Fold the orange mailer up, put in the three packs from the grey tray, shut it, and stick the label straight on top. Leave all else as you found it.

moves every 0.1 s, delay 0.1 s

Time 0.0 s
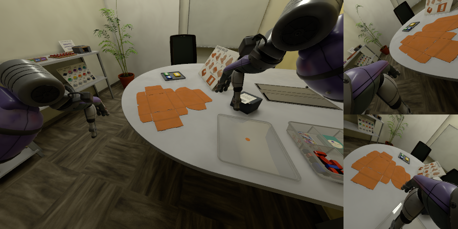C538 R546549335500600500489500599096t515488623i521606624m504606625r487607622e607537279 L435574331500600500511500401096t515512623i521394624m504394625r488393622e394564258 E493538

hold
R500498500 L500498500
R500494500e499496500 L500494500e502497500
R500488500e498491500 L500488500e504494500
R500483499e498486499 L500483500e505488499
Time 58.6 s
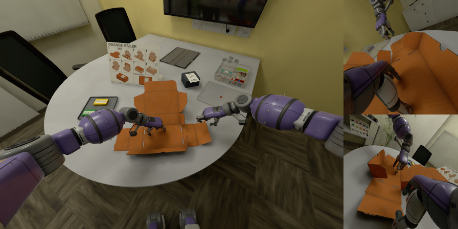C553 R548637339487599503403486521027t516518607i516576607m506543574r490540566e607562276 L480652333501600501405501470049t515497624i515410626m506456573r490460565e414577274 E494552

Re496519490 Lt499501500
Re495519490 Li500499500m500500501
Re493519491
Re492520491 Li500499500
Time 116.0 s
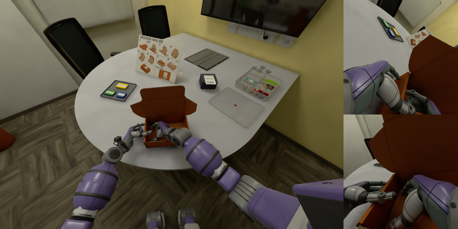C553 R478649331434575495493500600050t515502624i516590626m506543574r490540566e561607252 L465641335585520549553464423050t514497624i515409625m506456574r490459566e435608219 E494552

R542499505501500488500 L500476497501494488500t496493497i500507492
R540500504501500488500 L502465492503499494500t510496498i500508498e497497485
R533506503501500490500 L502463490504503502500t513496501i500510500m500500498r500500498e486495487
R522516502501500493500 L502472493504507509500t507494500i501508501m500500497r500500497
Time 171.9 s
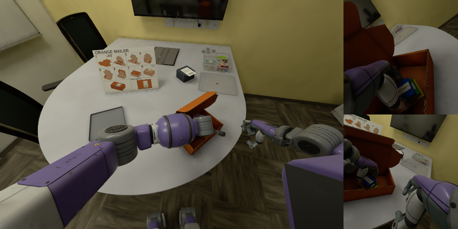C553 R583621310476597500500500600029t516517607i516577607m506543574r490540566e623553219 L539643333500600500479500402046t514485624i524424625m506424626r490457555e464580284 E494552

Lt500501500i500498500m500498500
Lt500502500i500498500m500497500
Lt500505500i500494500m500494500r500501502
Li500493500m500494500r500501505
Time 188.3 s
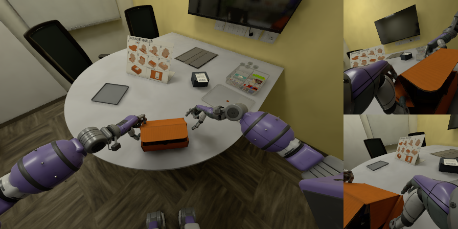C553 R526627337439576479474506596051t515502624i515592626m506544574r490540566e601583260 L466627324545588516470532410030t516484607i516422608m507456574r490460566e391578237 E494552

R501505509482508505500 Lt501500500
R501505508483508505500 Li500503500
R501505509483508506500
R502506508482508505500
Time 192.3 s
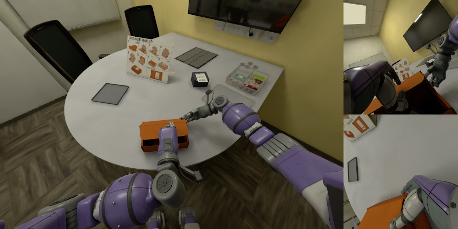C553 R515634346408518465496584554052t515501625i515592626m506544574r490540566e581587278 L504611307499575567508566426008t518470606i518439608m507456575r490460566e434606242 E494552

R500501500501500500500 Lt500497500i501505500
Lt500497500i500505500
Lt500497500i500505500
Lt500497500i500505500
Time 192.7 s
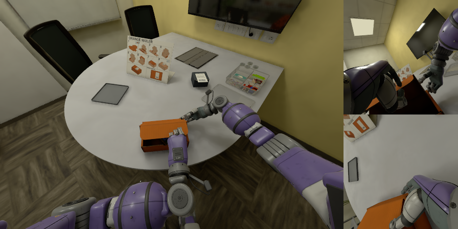C553 R515634346408518465496584554051t515501624i515592626m506544574r490540566e581587278 L508612306498569572507572431000t518466607i519445608m507456575r490460566e436606241 E494552

Lt500497500
R500500499 L500504502t500496500
R500500498502500500500 L501513507t500496500
R501501497 L502522507t500495500
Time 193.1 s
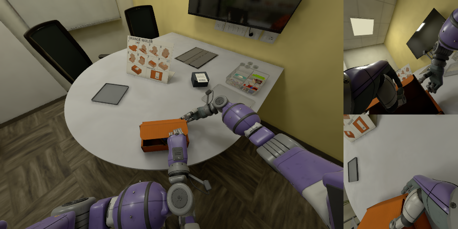C553 R515634346408518465496584554051t515502624i515592626m506544574r490540566e581587278 L508613306498569572507572431000t518463607i519449608m507456575r490460566e436606241 E494552

R501501497503500500500 L501528502502500500500t500495500
R501501497 L500531498t500498498i500502499m500500498r500500499e500501497
R501500497503500501500t495502500 L500530499502500501500t501498497i501503498m500500497r500500497e501500499
R501501498503500501500t497501500 L500528506m500500497e503500502
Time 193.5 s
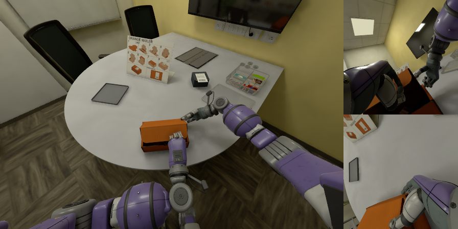C553 R516634344408519466496582557049t515503624i515592626m506544574r490540566e583588276 L508624307498568574507573433000t517460607i519448608m507456574r490460565e437606240 E494552

R501501498t497500500 L499524516501500500500t500498499m500500497r500500497e504499506
R501501498504500500500t498499500 L498520517m500500497r500499498
R501501497508499501500t498498500 L499517510r500499498
R501503496511499501500t499498500 L499517501m500500498
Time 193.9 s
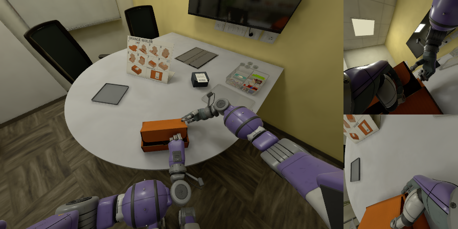C553 R516635344408520467496580560049t514504624i515592626m506544574r490540566e584588274 L508633312498566575507575434000t517461606i520449607m507456570r490459562e438606242 E494552

R500503495512500502500t498498500 L500517497
R500504495514500502500t497498500 L500513496
R500505494516500502500t496497500 Lt501496498i501504498
R500507493519500502500 L499498496498500500500t502488494i502511494
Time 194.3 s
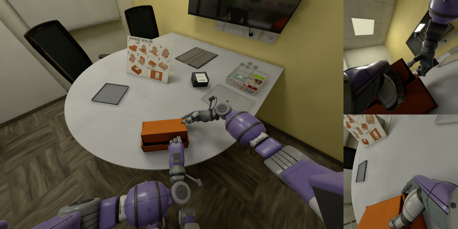C553 R516636343407524471494566575049t519503625i515592626m506544574r490540566e586591268 L508639311498566575507575434000t517460606i520449607m507456568r490459561e439607241 E494552

R499509492520500502500t491497499 L496487486496500500500t503482488i503516489m500500498r500499498
R499508493516500501500t489498499 L490478486492500500500m500500497r500499497e482498494
Rt488501499 L481475495487500499500m500500497e475494500
R499502499503500500500t488503499 L476476506483500498500m500500497r500499497
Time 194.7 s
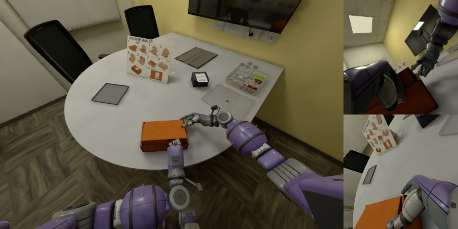C553 R516638341407528477493548588055t519498624i515592626m506544574r490540566e586595261 L505634306498572569507569428000t517460606i520451607m507456566r490458559e433606239 E494552

Rt488504499 L474477510482500498500m500499498
Rt489505499 L476488512483500498500t503484490i503513490m500499498r500499498
R501502500 L479507518485500498500t502489493i502509493m500499497r500499498
Rt492505500 L485519518489500499500t501494496i501504496r500499498
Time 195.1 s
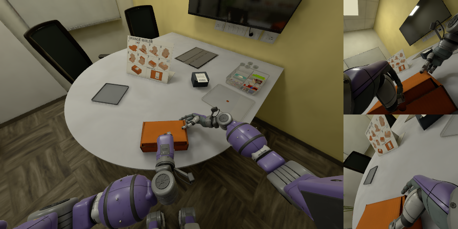C553 R516638340407528477493547588053t514499624i515592626m506544574r490540566e586595261 L495628310501587549509549413000t517460606i520450607m507455563r490457556e424602242 E494552

Rt493505500 L492519511494500500500t501499498i501500499m500499497r500499498e495496506
L498514503t500500499i500499500m500500501r500501501e499499503
Rt497505500 L501513499m500501504r500502503
Rt499504500 L500513500m500501506r500502504
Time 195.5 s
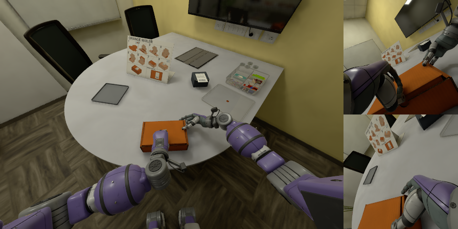C553 R516638340407528477493547588051t510502624i515592626m506544574r490540566e585595260 L492634313501591542509542410000t517460605i520449607m507454560r490456554e423601243 E494552

Rt500503501 L500513500t501497498i501503498m500501505r500501504
Rt504499501 L500510500t502490494i502509493
Rt505497501 L500506500t503484490i503514489m499500500r499500500
R500500500t505497500 Lm500499498r500499498
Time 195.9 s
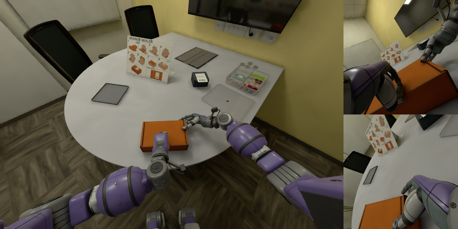C553 R516638340407528477493547588049t511504625i515592626m506544574r490540566e585595261 L492639313501591542509542410000t517459604i520449606m507456567r490458559e423602242 E494552

Lt503488493i503512492m500500497
Lt502493495i502508495m500500497r500499498
R508497505 Lt502497498i502504498m500500497r500499498
R523491512 Lt501502501i501499501m500499497r500499498
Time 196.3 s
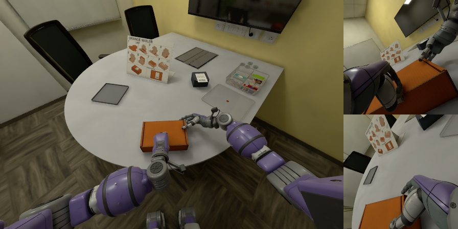C553 R516638340407528477493547588051t515502625i515592626m506544574r490540566e586595261 L492639313501591542509542410000t516459604i519449606m507456563r490457557e423602242 E494552

R533487513502499499500 Lt501500500i501501500m500499500r500500499
R535488507504498497500 Lt502494496i501507495m500500502r500501502
R527489500508497494500 Lt503488492i503513490r500501502
R516488497512497492500 Lt503488492r500500501
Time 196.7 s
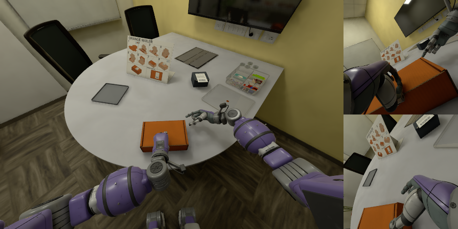C553 R529634344408532477493543590051t515502625i515592626m506544574r490540566e591591261 L492639313501591542509542410000t517459603i519448606m507455563r490457557e423602242 E494552

R510488495515496490500 Lt503488492i504512491m500500499r500500499
R507488495515495490500 Lt502492495i503509495m500499497r500499498
R507488494515495490500 Lt501497498i502505498r500499498
R507488495515496490500e517489491 Lt501501500i501500500m500499497r500499498
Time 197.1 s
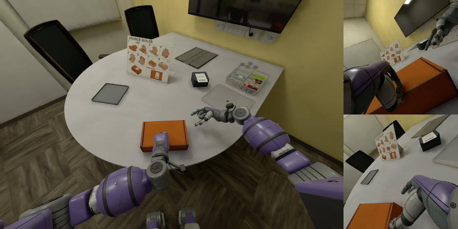C553 R533629342415549480492525596051t515502625i515592626m506544574r490540566e598588257 L492639313501591542509542410000t517459603i519449605m507455562r490457556e423602242 E494552

R507488494515496489500 Lt501502500m499500500
R507488494515495489500 Lt502495496i501506496m500501503r500501502
R507488494515495490500 Lt503489493i503512491
R507488495515496490500 Li501511492r500501501
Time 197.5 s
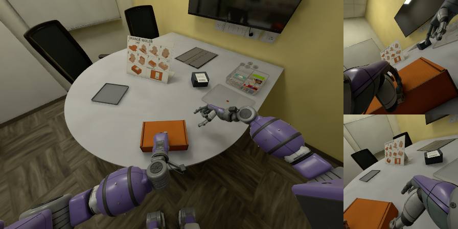C553 R537625340425565488488505599051t515502625i515592626m506544574r490540566e604583252 L492639313501591542509542410000t517459602i524449604m506455562r490457556e423602242 E494552

R507489494514496490500 L498495501i500509495
R506489494514495490500 L494482500i503511493
R506489494515495490500 L491470500t503493496i503507496m500499497r500499498e490493504
R507488494516496489500 L491466500t502497498i502503498e489492506
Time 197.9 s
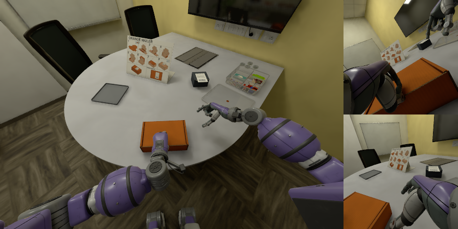C553 R540620337436577498481487597051t515502625i515592626m506544574r490540566e609579248 L491634313501591542509542410000t516459602i520449605m507455563r490457556e421601243 E494552

R505492494512497492500 L493474500t501502501i501499501r500499498e492494505
R503496497 L496487500t501505502i501496503r500499500
R501499499501499499500 Lm500501503r500501502
Lt500505502i498495502m500502514r500504512
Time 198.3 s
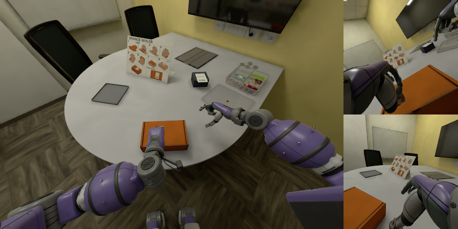C553 R542618336444582507476475594051t515502625i515592626m506544574r490540566e612576246 L488626313501591542509542410000t517461603i521448606m507454560r490456554e419599244 E494552

Lt500501502i499499501
Ri501501500m500500501 Li499501500
Rt500497500i502505500m500500511
Rt500492500i505509500m499514534 Lt501497500i500502500
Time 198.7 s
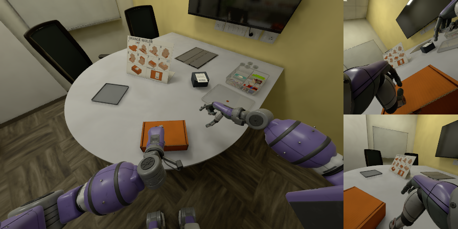C553 R542618336444582507475476594051t515502625i515592626m506544575r490540566e612576246 L488626313501591542509542410000t517465606i519445608m507456574r490460566e419599244 E494552

Rt500488499i506511499m499536546 Li500502500
Rt500490498i506507499m501557535 Lt500497500i500502500
Ri504504499m501542515 Lt500497500
Rm501525501 Lt500497500i500501500
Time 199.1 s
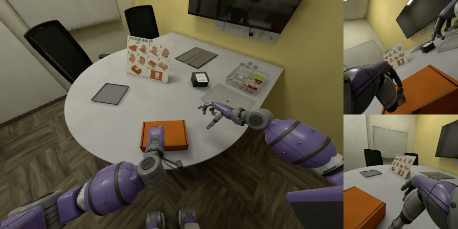C553 R542618336444582507475476594086t515490624i522604625m505579624r490540566e612576246 L488626313501591542509542410000t517462606i519447608m507456574r490460566e419599244 E494552

Rm501511500 Lt500497500i500501500
Ri500501500m500506500 Lt501497498i501504497m500500499
Rm500503500 Lt502490494i502511493m500500497r500499498
Lt501495497i501506496r500500497
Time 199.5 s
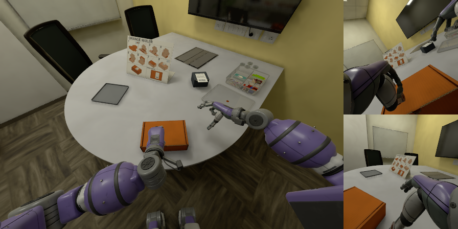C553 R542618336444582507475476594096t515488623i524606624m506606626r490540566e612576246 L488626313501591542509542410000t518459606i520449607m507456573r490460565e419599244 E494552

Lt500500499i500501500m500500497r500500497
Lm500500497r500500497
Lm500500497r500500497
Li500501499m500500497r500499498
hold
Rt500502501i500499500m500499500 Lm499500500
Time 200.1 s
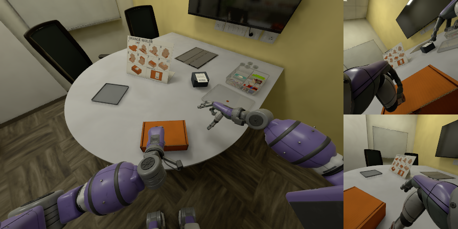C553 R542618336444582507475476594096t515488623i524605624m506606625r490540566e612576246 L488626313501591542509542410000t517460605i519449607m507456567r490459560e419599244 E494552

R499500501500503496500t500512502i500494501m500494500 L489498502496502499500m500500501
R499500502501507490500t500517502i500489501m500488500 L471495505489504499500
R499499503502510485500i500492499m500488500 L457493508484506498500e455469507
R500499504503512483500t500509500i500495499m500488500 L454493508482507498500e453462508
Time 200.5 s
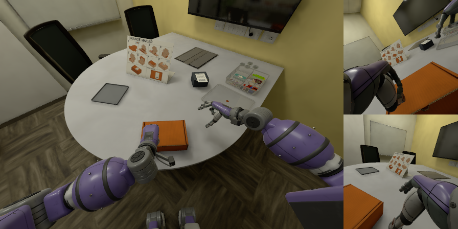C553 R542618337454588511480478595075t515504625i523593626m506595625r490540566e609579245 L479625314504595530505530405000t517460605i519448607m507456568r490459560e409593245 E494552

R501499505503512483500t500509499i500493499m500488500 L453492509482507498500e455458506
R501499505503512483500t500511500i500489500m500488500 L454492508482508498500
R500499505502512483500t500511500i500490500m500488500 L454493508481507498500
R500499505502512482500t500510500i500489500m500488500 L454493508481507498500
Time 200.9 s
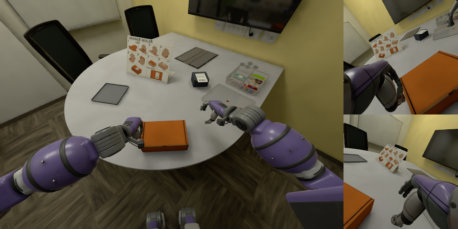C553 R544618339479596520492477597051t515515625i523582626m506580625r490540566e601589246 L460622317508600505495506400000t517460605i519448607m507456568r490459560e392576247 E494552

R500500505503512482500t500509500i500489500m500488500 L465494507486505498500t500498500i500502499
R500501505503512483500t500509500i500488500m500488500 L484497503
R500500505502511484500t500508500m500495500 L498500499498501499500
R500500505502511483500t500504500i500494500m500496500
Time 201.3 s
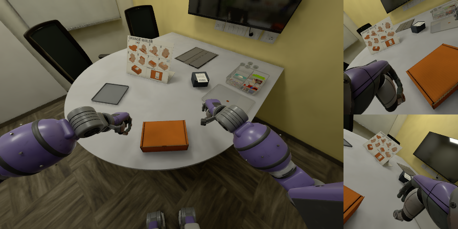C553 R545618341506597525503475597026t515526625i523569626m506566626r490540566e590596250 L451620318510599492490493401000t517460606i519448607m507456568r490459560e387568247 E494552

R500501506502511483500t501503499i500497499m500497499 Lt501498499
R500501506503511484500t501508497i500494498m500494498r500500498
R502501507505509487500t500503499i500498499m500499499r500500499
R504501509508506491500t500505499i500497500m500498500r500500498
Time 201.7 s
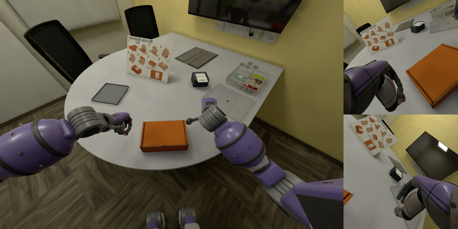C553 R546618343528592526511470595015t516533623i523563624m506562624r490540565e582599255 L451620318510599492490493401000t517460606i519448607m507456568r490459560e388568247 E494552

R507501513512502496500t501508498i500496499m500497499r500500497 Lt500499499
R510501516516498500500i500496499
R512502517518495503500t499493502i500503501m500504501r500500502
R513502517520494504500m500505502
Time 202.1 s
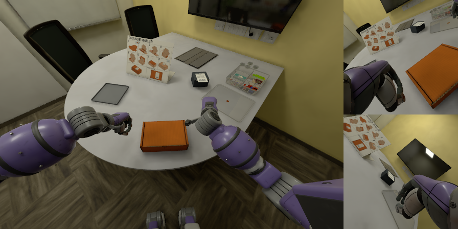C553 R550618351532584545510450586008t516538622i523561624m506560624r490540563e583599252 L451620318510599492490493401000t517460606i519449607m507456568r490459560e388568247 E494552

R513502517520495505500r500500503e514496487
R513502518520494505500
R512502519519494505500 Lt500498499
R513503518519494504500
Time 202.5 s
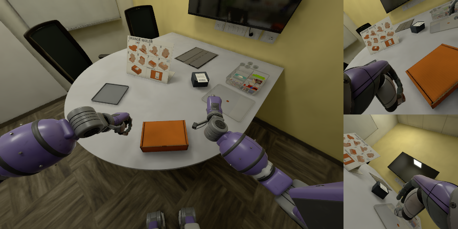C553 R555618359523570568508429570020t515529624i523564625m506564625r490540566e587598248 L451620318510599492490493401000t517460605i519449607m507456568r490459560e387568247 E494552

R512502518519495504500
R512503518519495504500e496501504 Lt501498500
R509502514515495504500e498499508
R504501507
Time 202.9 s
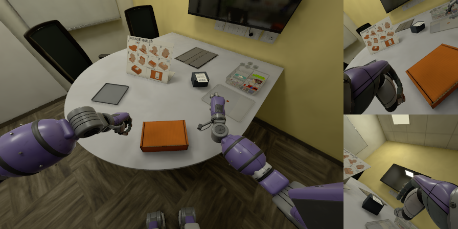C553 R559619366514551585507414551020t515529624i523564625m506564625r490540566e586599248 L451620318510599492490493401000t517460606i519449607m507456568r490459560e388568247 E494552

hold
Lt500499499
hold
hold
B500499501
